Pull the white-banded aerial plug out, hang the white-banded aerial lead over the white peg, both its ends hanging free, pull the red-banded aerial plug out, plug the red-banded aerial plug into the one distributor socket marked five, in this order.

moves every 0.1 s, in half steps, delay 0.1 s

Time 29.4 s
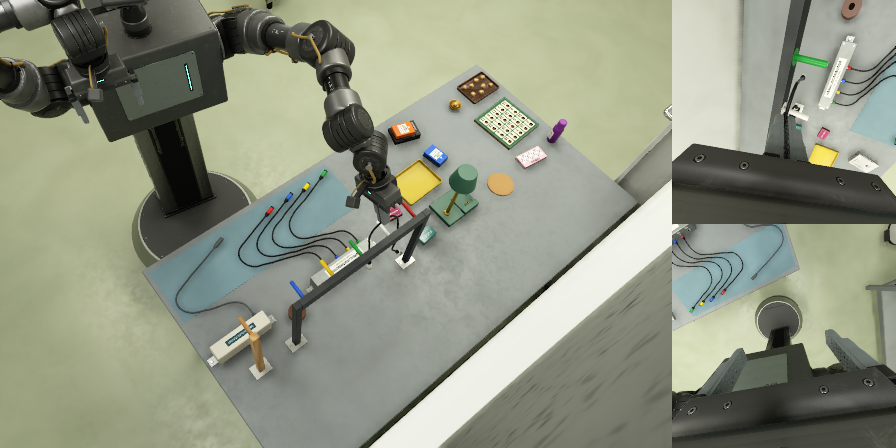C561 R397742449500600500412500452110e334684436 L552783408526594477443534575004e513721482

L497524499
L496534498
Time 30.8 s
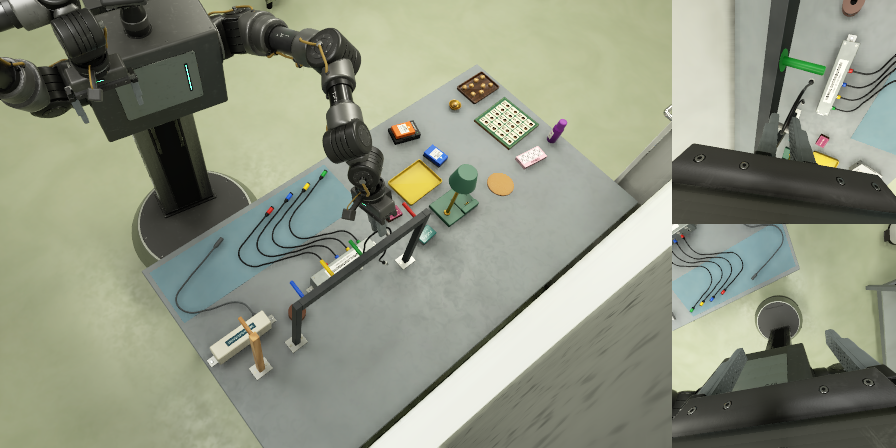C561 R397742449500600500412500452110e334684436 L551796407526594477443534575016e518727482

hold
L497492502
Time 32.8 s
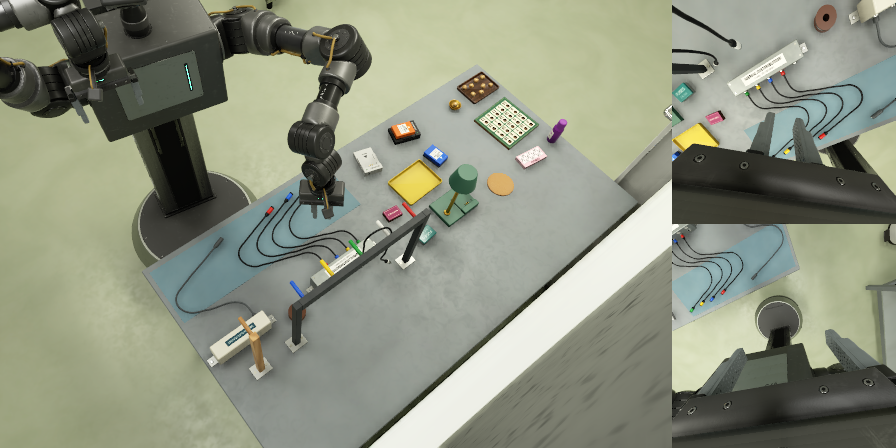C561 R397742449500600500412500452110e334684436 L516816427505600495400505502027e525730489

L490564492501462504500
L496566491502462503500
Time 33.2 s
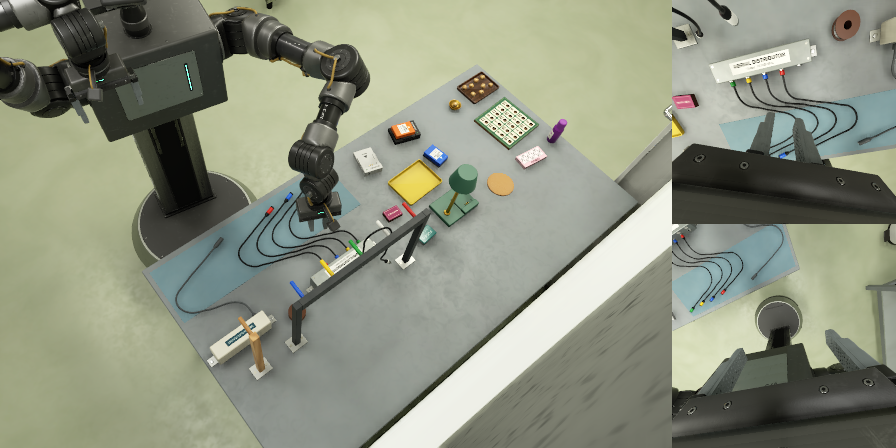C561 R397742449500600500412500452110e334684436 L514830425503600498404502474027e526740484

L505568487502462503500e495548479
L508570483502464503500e495558479
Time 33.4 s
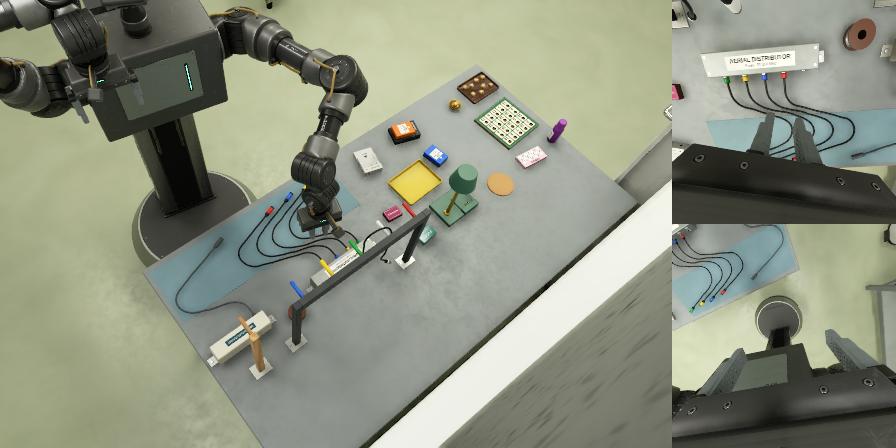C561 R397742449500600500412500452110e334684436 L514837423502600499408501461027e525745481

L513568479499468503500
L517564476498474501500
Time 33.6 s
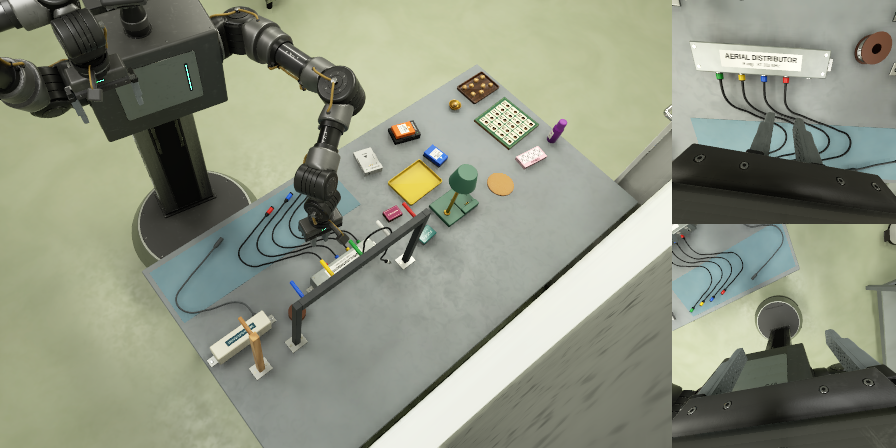C561 R397742449500600500412500452110e334684436 L515844421500600500414500449027e524751478

L520558476500480500500
L514542481500488500500
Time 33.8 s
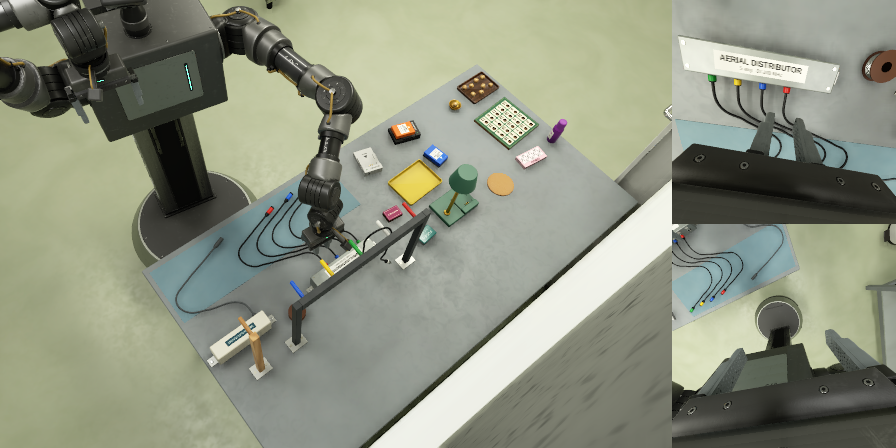C561 R397742449500600500412500452110e334684436 L517851419500600500419500441027e523757476

L507524488499492498500
L504510495
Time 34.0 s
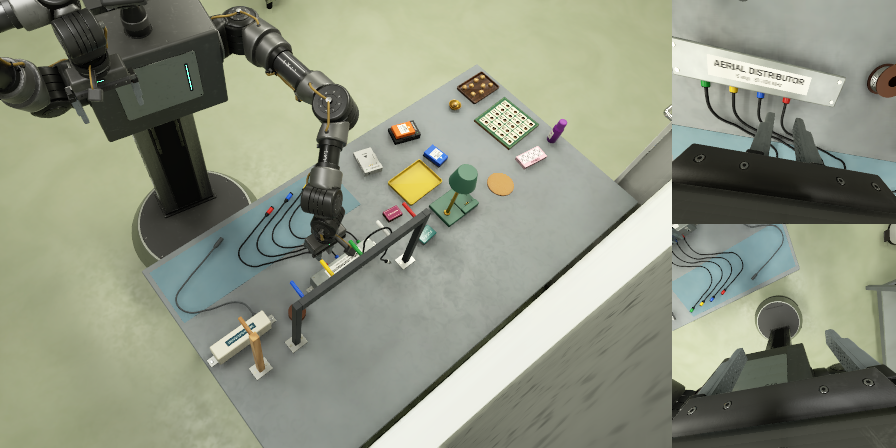C561 R397742448500600500412500452110e334684436 L519855417500600500421500438027e521761474

L502504499
hold
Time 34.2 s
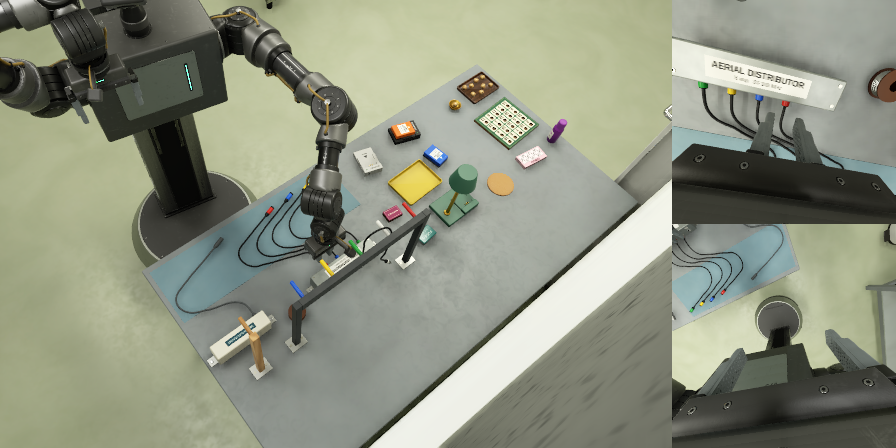C561 R397742449500600500412500452110e334684436 L519856417500600500422500437027e521762473

L500500500
hold
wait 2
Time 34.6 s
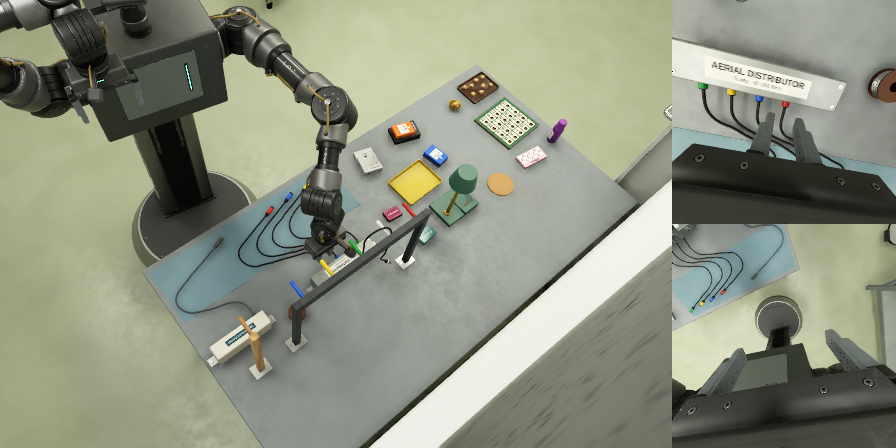C561 R397742449500600500412500452110e334684436 L519856416500600500422500437027e521763473

L502506499
L504514495
L505526494
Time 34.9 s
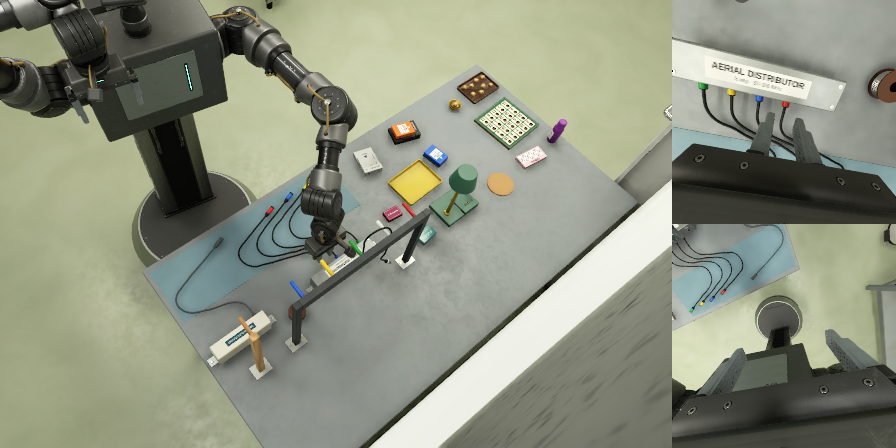C561 R397742449500600500412500452110e334684436 L519856416500600500422500437027e521763473

L505532494
L502534496
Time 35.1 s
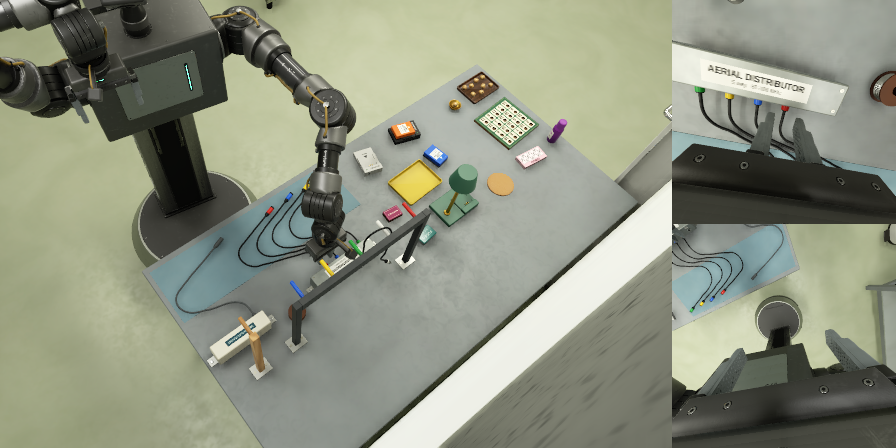C561 R397742449500600500412500452110e334684436 L520859416500600500422500437027e520765472

L501532497
L501526502
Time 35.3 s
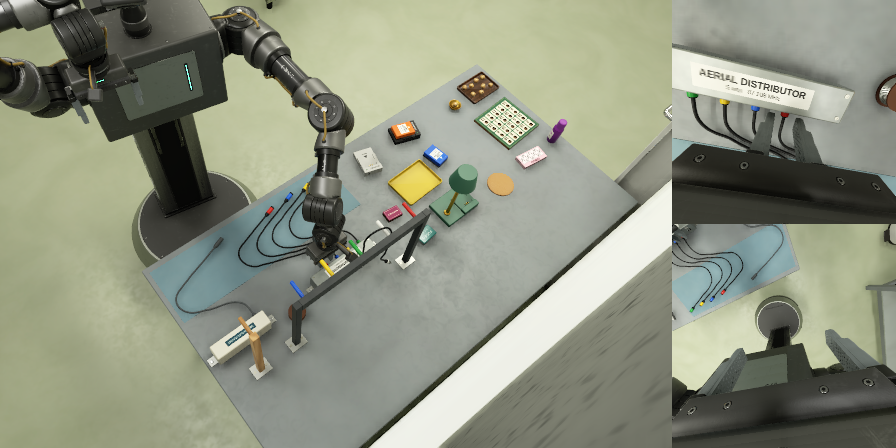C561 R397742449500600500412500452110e334684436 L520862415500600500422500437027e519767471

L501518502
L500510500
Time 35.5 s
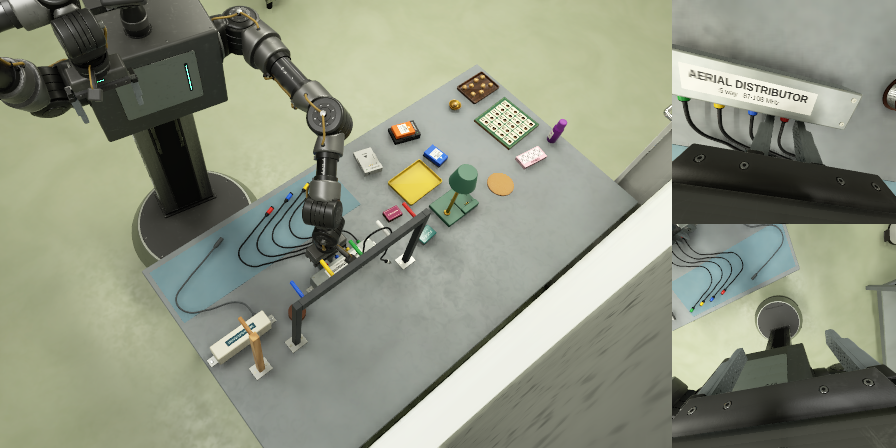C561 R397742449500600500412500452110e334684436 L520865415500600500422500437027e518770471

hold
hold
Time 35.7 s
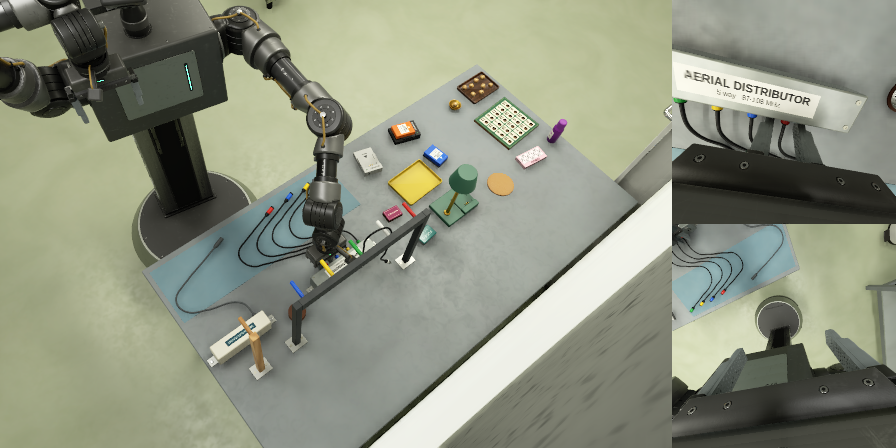C561 R397742449500600500412500452110e334684436 L520867415500600500422500437027e518771471

L500500500500500500473
hold
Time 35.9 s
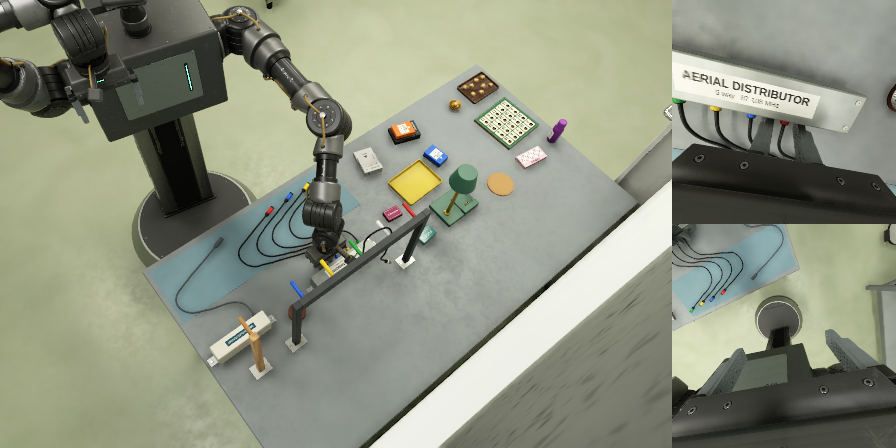C561 R397742449500600500412500452110e334684436 L520867415500600500422500437027e518771471

hold
hold
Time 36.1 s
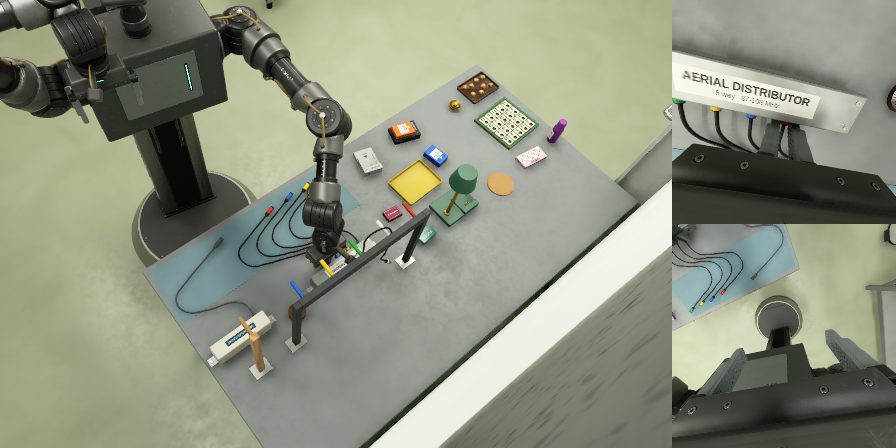C561 R397742449500600500412500452110e334684436 L520867415500600500422500437011e518771471

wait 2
L496498505
L491498511
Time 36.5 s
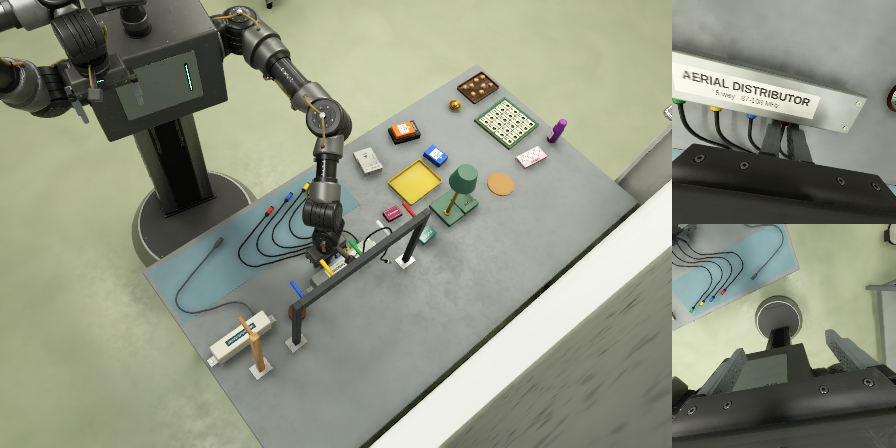C561 R397742449500600500412500452110e334684436 L520867415500600500422500437011e518771471

L485498517
L479498526
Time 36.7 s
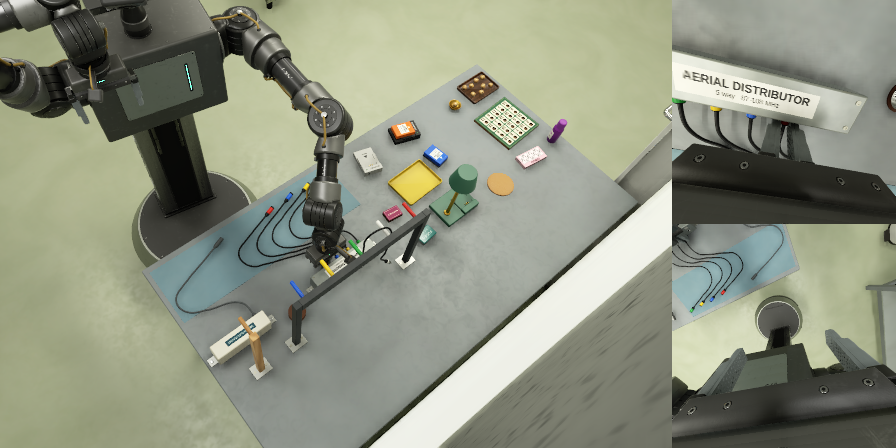C561 R397742448500600500412500452110e334684436 L520867415501600499422500437011e519770472

L475498531
L473498531
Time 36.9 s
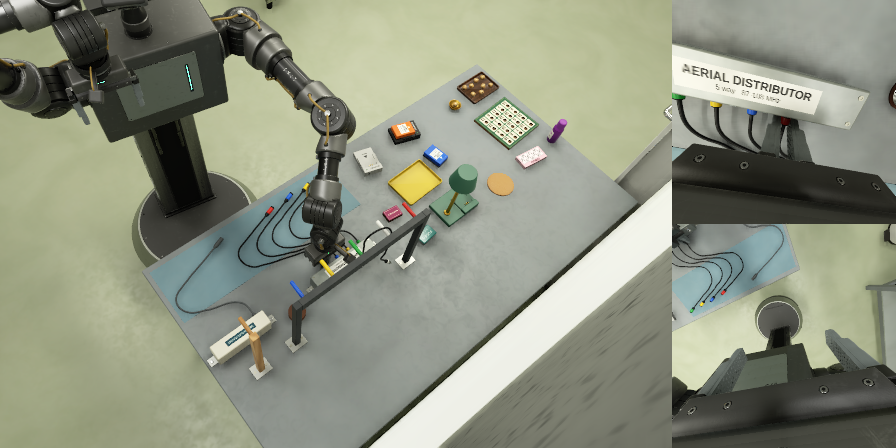C561 R397742448500600500412500452110e334684435 L519867417501600499422500437011e521770473

L472500519
L473500504e497494495
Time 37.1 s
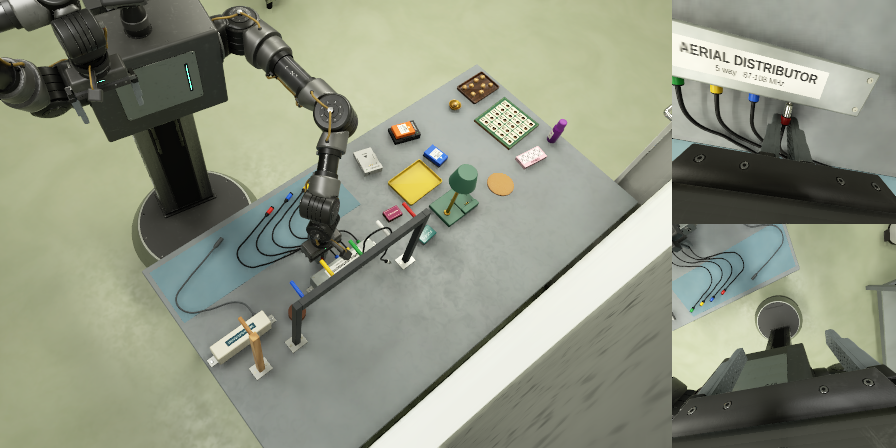C561 R397742449500600500412500452110e334684436 L516867420501600500422500438011e522770475

L470502489e484496484
L468500478e477502477
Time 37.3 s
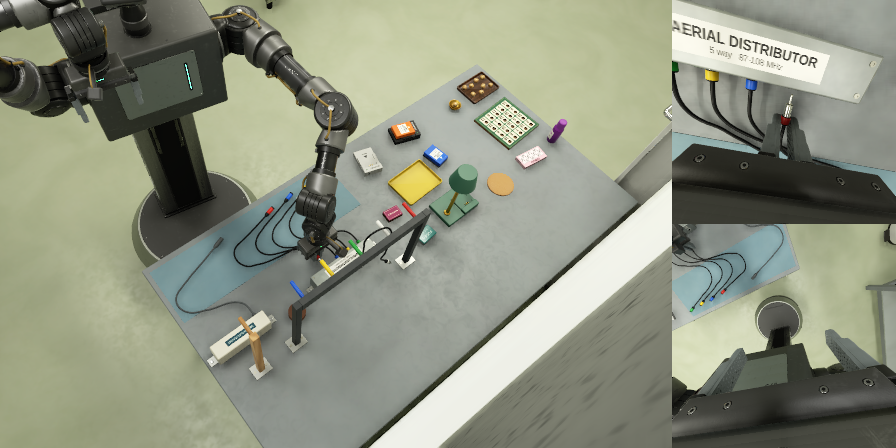C561 R397742449500600500412500452110e334684436 L513867421500600500422500437011e522769475

L469500475e473502478
L475500478
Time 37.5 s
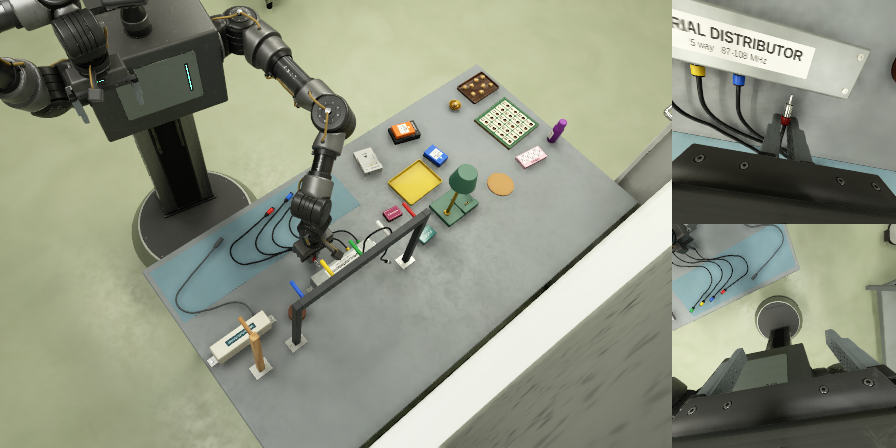C561 R397742449500600500412500452110e334684436 L510867419500600500422500437011e520769472

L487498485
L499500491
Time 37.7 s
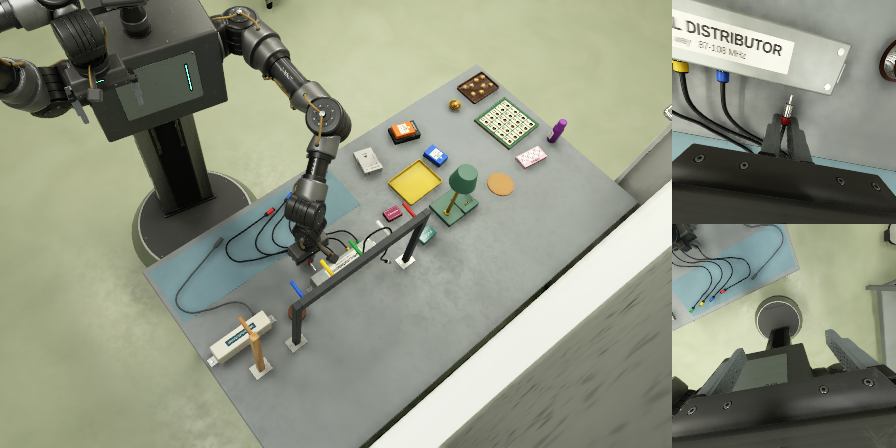C561 R397742449500600500412500452110e334684436 L507867416500600500422500437011e517770470

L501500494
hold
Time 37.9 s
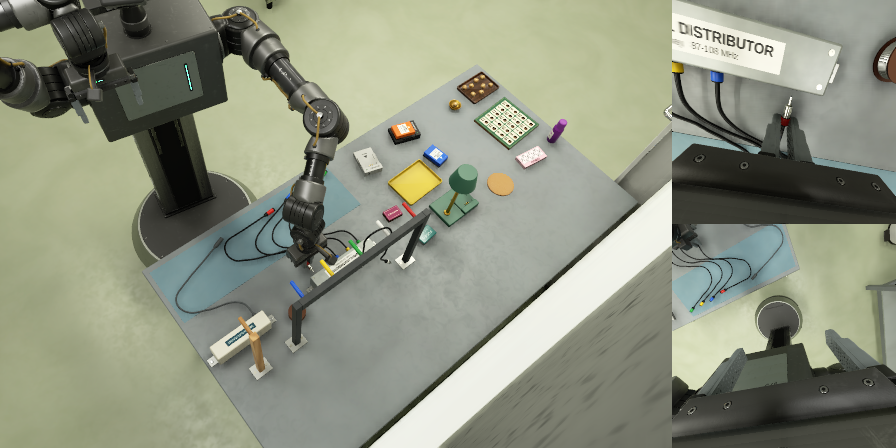C561 R397742449500600500412500452110e334684436 L507867415500600500422500437011e516770469

hold
hold
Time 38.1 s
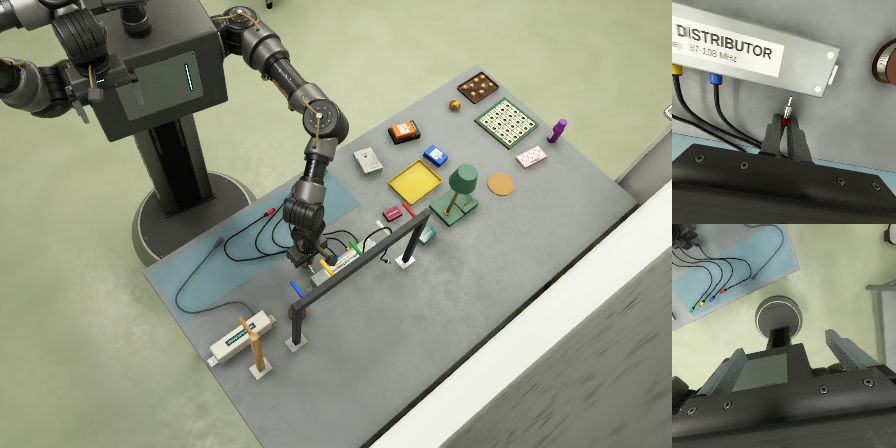C561 R397742449500600500412500452110e334684436 L507867415500600500422500437011e516770469

L505496497
L509494492
L513496487
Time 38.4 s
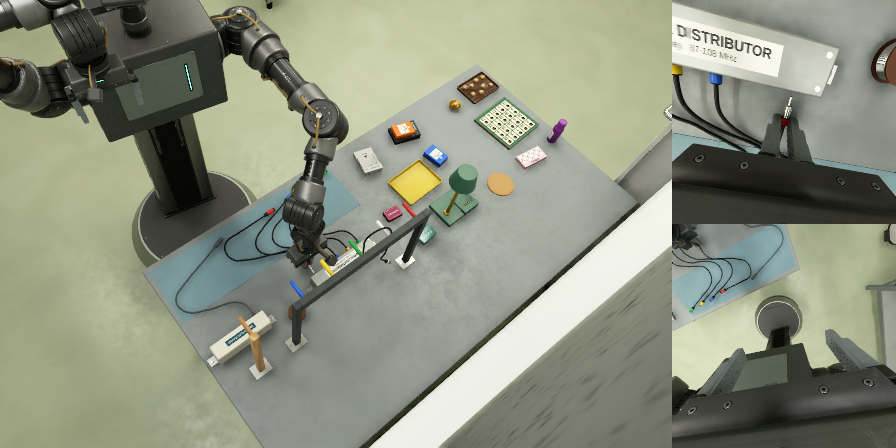C561 R397742449500600500412500452110e334684436 L507866415500600500422500437011e516770469

L513498484
L515500483
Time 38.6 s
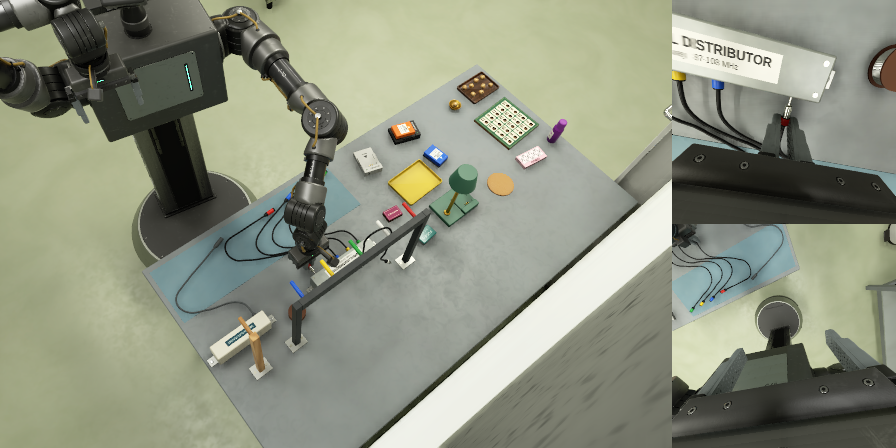C561 R397742449500600500412500452110e334684436 L508866413500600500422500437011e515770468

L515500483
L518500480
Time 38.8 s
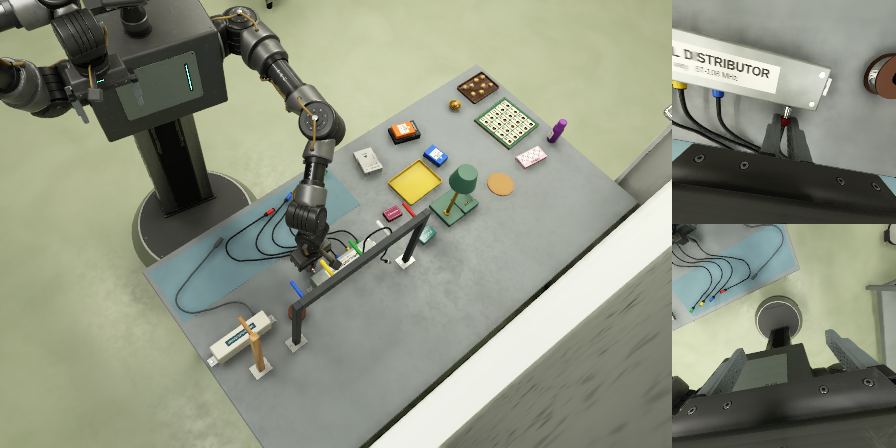C561 R397742449500600500412500452110e334684436 L510866411500600500422500437011e513770467

L520500476
L522500475
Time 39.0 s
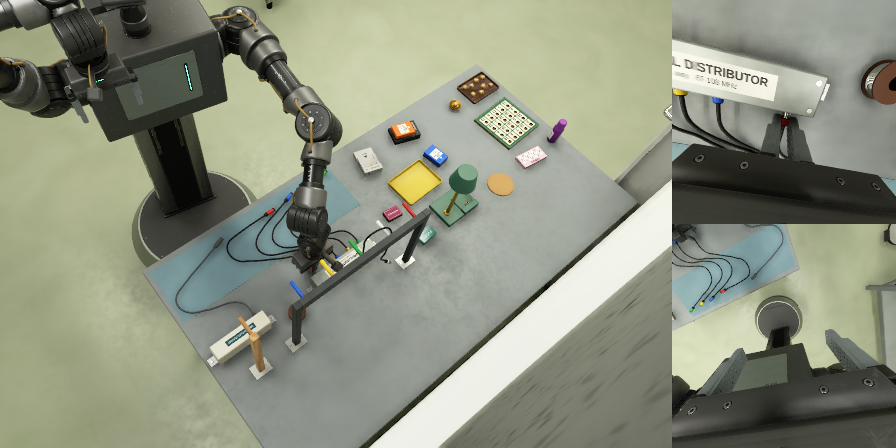C561 R396742449500600500412500452110e334684436 L511866410499600501422500438011e511771465

L524498474
L518498480
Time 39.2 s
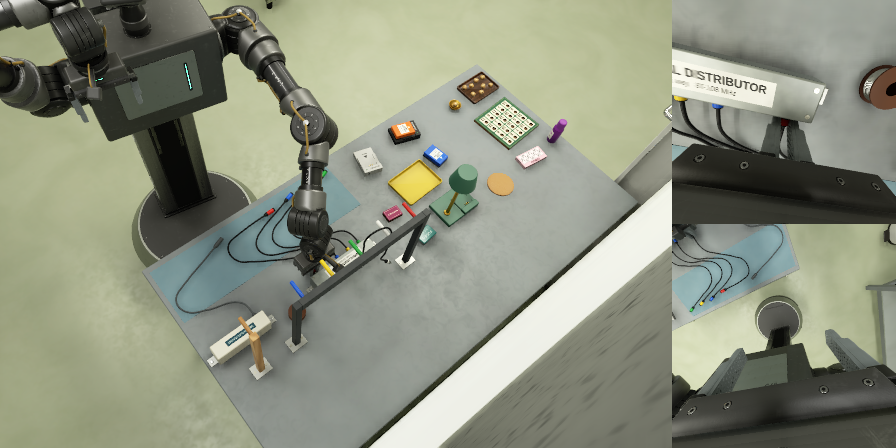C561 R396742449500600500412500452110e334684436 L512866409499600501422500438011e508772464

hold
L509500492
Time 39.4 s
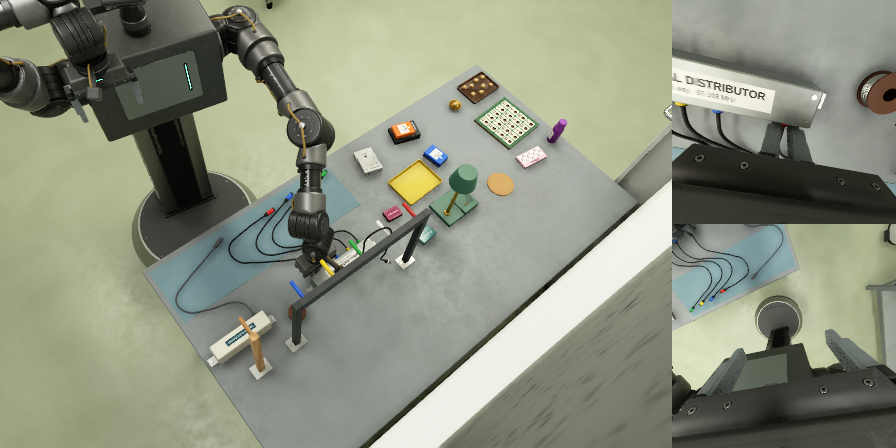C561 R396742449500600500412500452110e334684436 L513866408499600502422500438011e507773463

L503498498
L501498502
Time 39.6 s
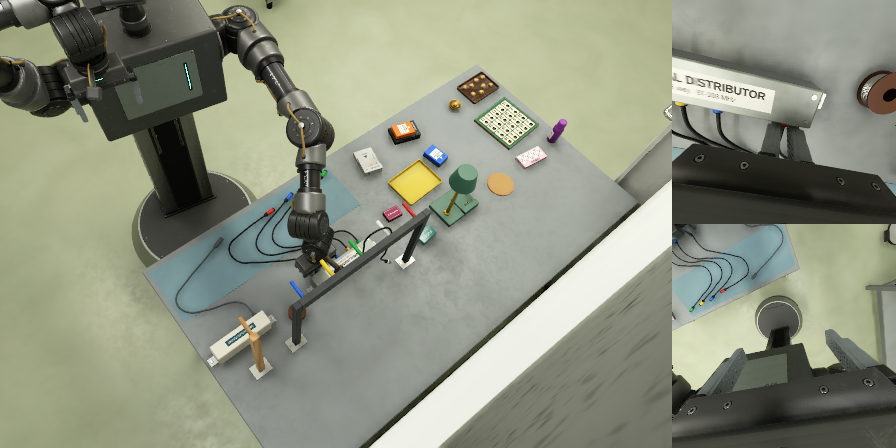C561 R396742449500600500412500452110e334684436 L513866408499600501422500438011e507773463

L498498504
L498498504
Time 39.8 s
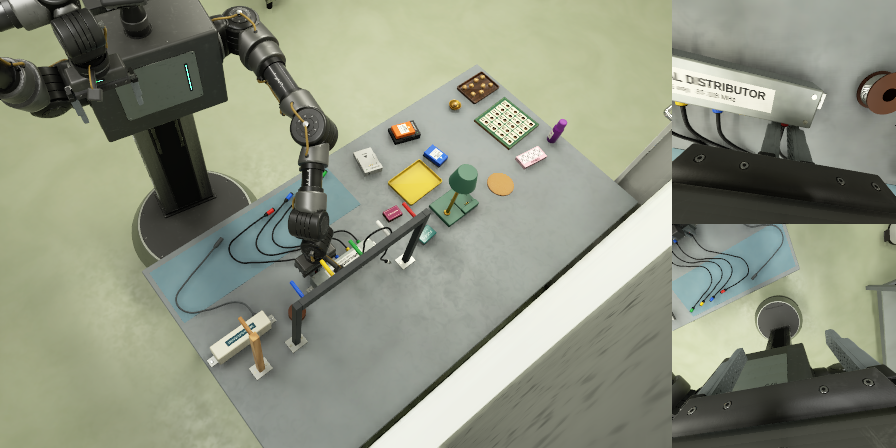C561 R397742448500600500412500452110e334684436 L513866408500600500422500437011e509772464

hold
hold
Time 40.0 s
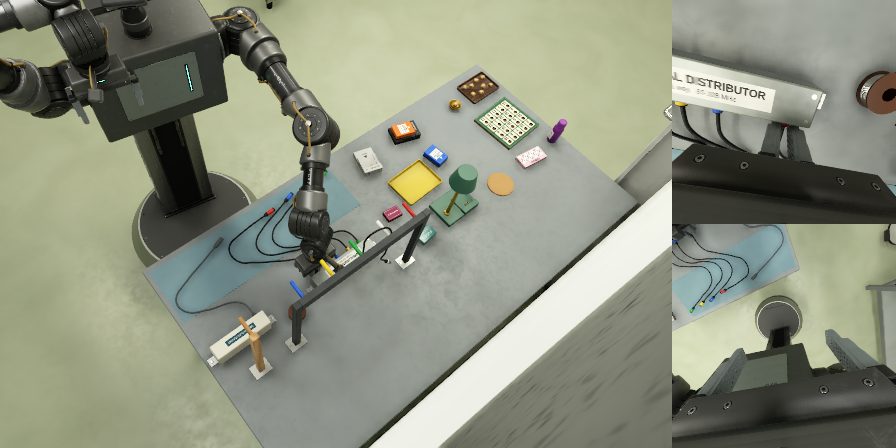C561 R397742448500600500412500452110e334684436 L513866408500600500422500437011e510771465

L498498501
L500498500500500500510
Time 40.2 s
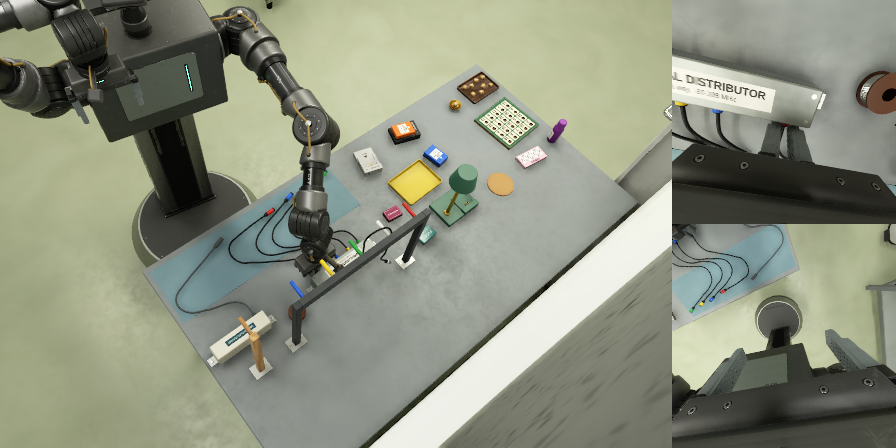C561 R397742448500600500412500452110e334684436 L513866408500600500422500437011e510772465

hold
hold
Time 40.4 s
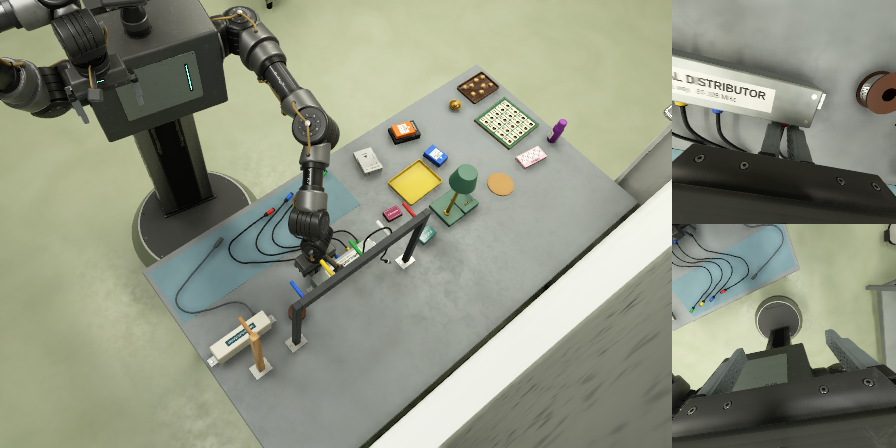C561 R397742449500600500412500452110e334684436 L513866408500600500422500438011e510772465

hold
L500498500
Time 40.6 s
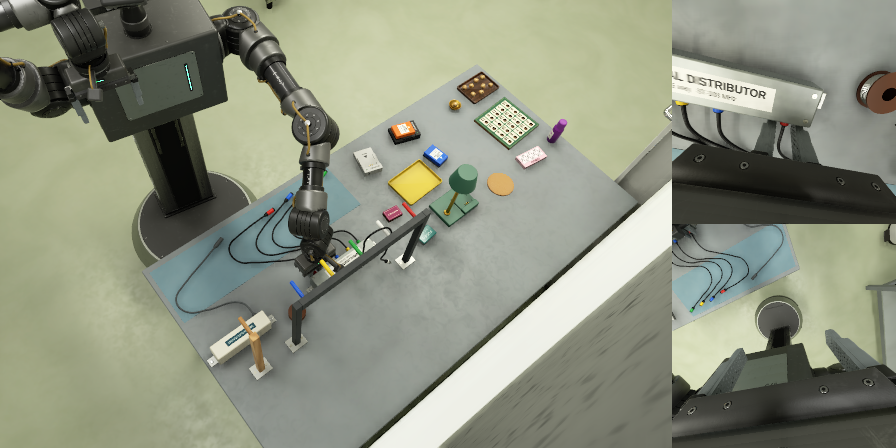C561 R397742449500600500412500452110e334684436 L513866408500600500422500437021e510772465

L500490500
L498478501500500500515
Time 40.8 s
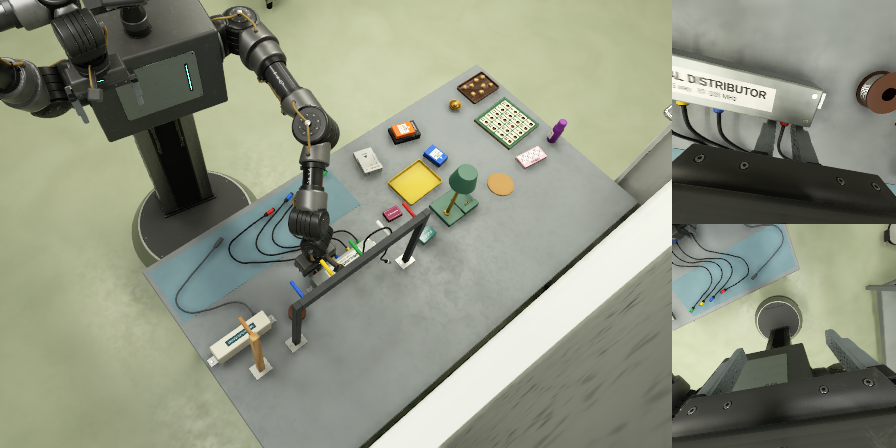C561 R397742449500600500412500452110e334684436 L513866408500600500422500437021e510771465

L495462506
L490446514
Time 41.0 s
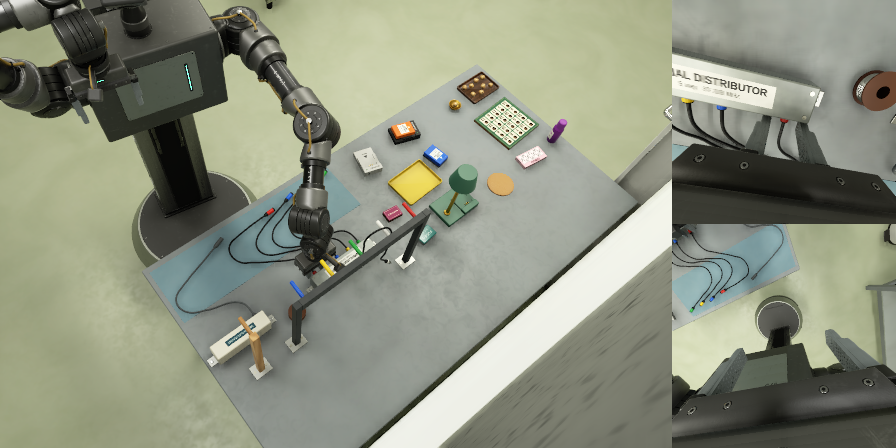C561 R397742449500600500412500452110e334684436 L512863408500600500422500437036e510770465

L481432525
L472426536e536438531
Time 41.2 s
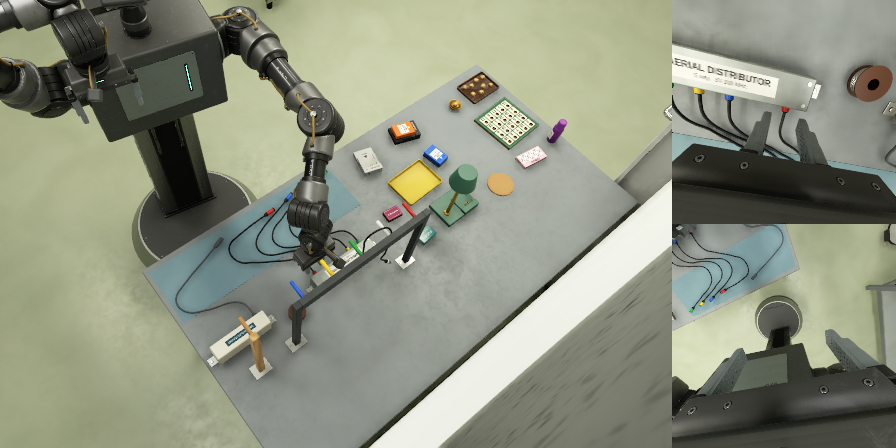C561 R397742449500600500412500452110e334684436 L511857410500600500422500437036e513766467

L470430537
L474440532
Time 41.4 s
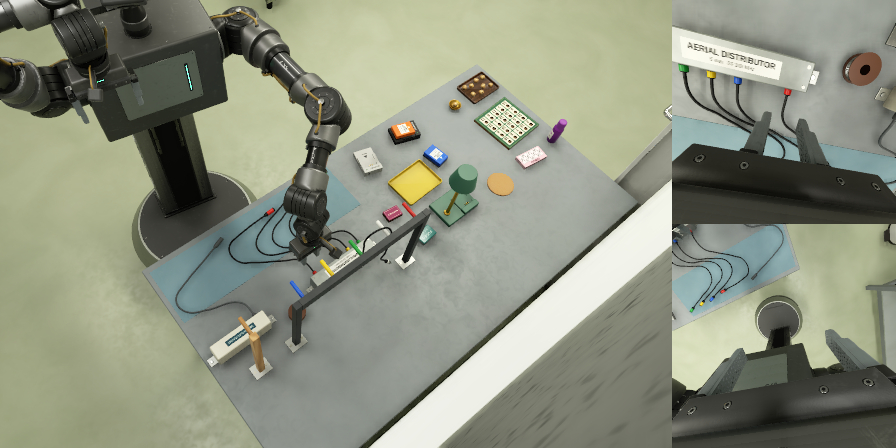C561 R397742449500600500412500452110e334684436 L508849414501600499422500437036e516760470

L481460522
L490474514
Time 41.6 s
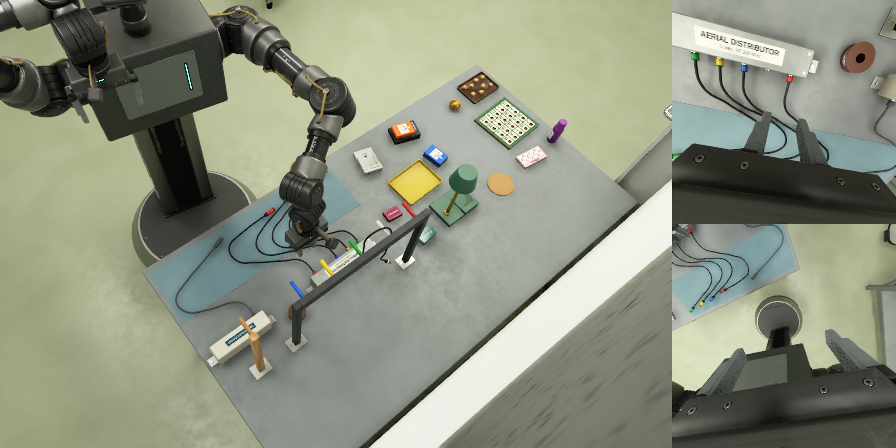C561 R397742449500600500412500452110e334684435 L506843417501600499422500437036e519755473

L496488508
hold
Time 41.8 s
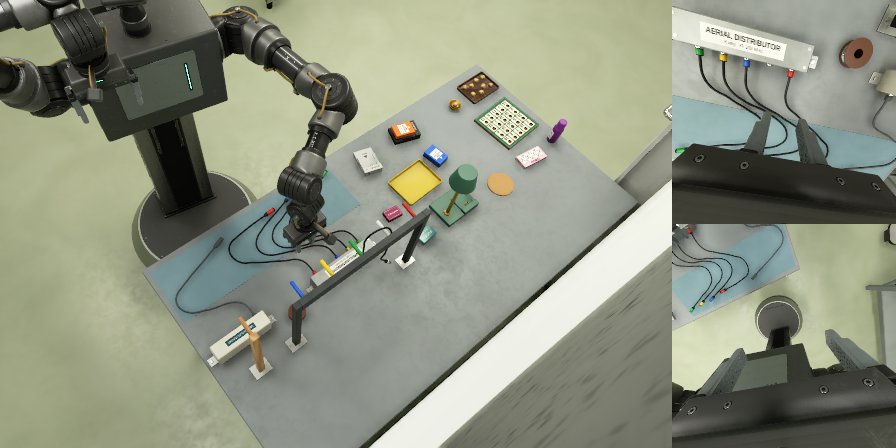C561 R397742449500600500412500452110e334684435 L505841418501600499422500437036e520753474

hold
hold
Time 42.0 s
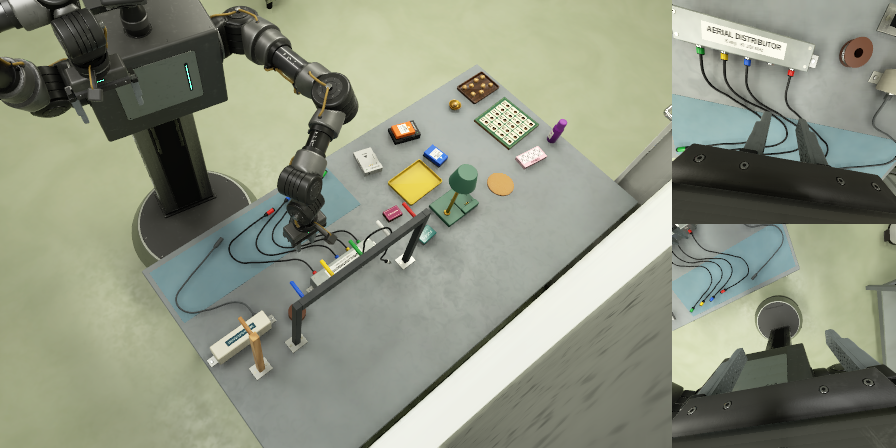C561 R397742449500600500412500452110e334684435 L505841418500600500422500437036e520753474

L498500501
hold
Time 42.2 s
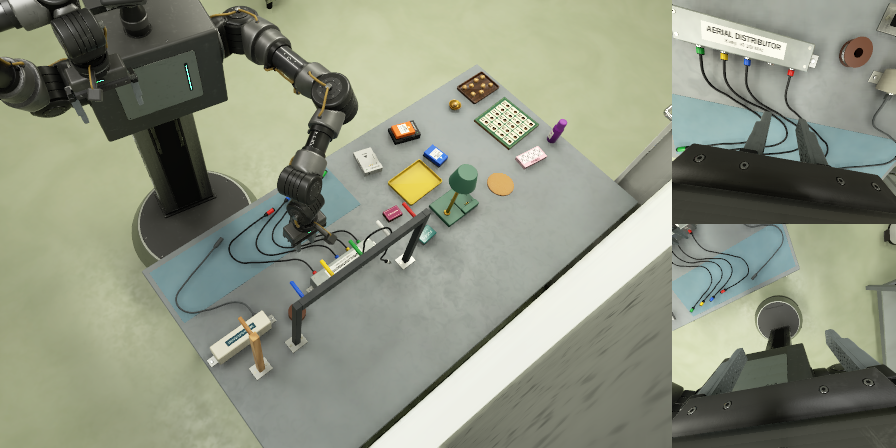C561 R397742449500600500412500452110e334684435 L505841418500600500422500437036e520753474

hold
hold
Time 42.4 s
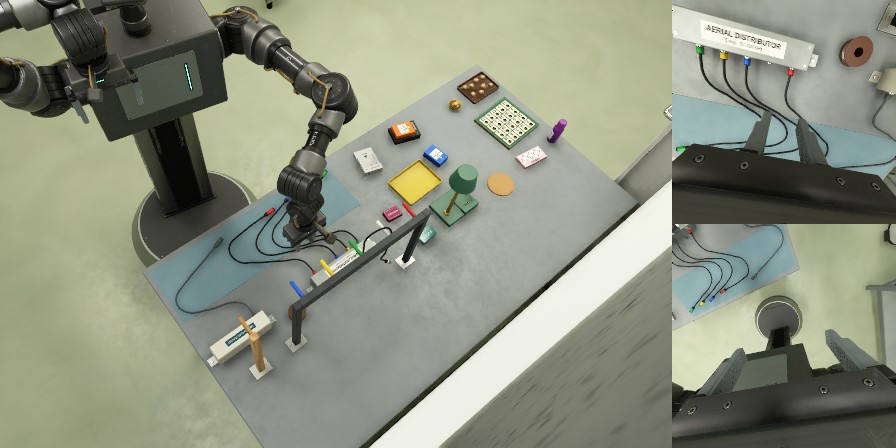C561 R397742449500600500412500452110e334684435 L504841418500600500422500437036e520753474

hold
hold
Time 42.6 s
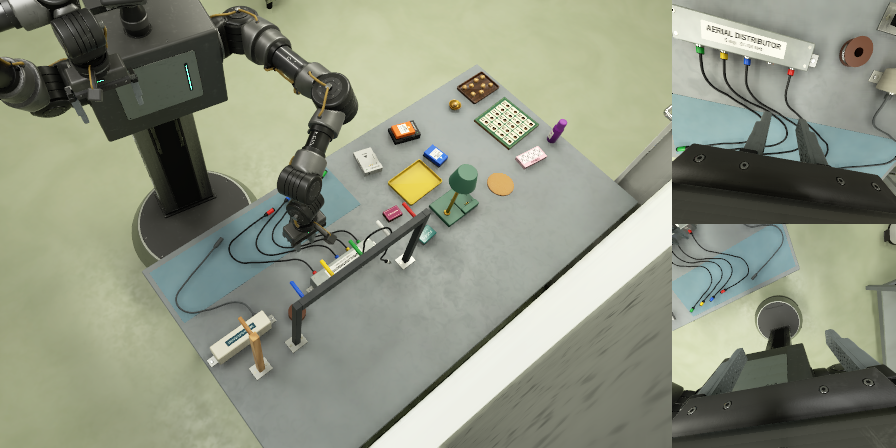C561 R397742449500600500412500452110e334684435 L505841418500600500422500437036e520753474

done
